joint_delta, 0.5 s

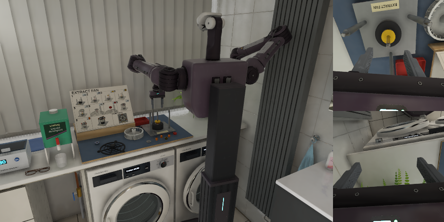R joints -5 132 3 129 -58 29 135, 365 -342 315, 0 0 -100, -9 100 0, 110. L joints 101 26 -114 76 -74 14 139, 567 164 203, 0 0 -100, 3 100 0, 60. Torso joints 902. Base. Camera -956 533 739, 90 -26 -34, -28 -96 0

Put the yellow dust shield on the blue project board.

R503502500500500503500500 L405478471448588451493500 T498 B500500500
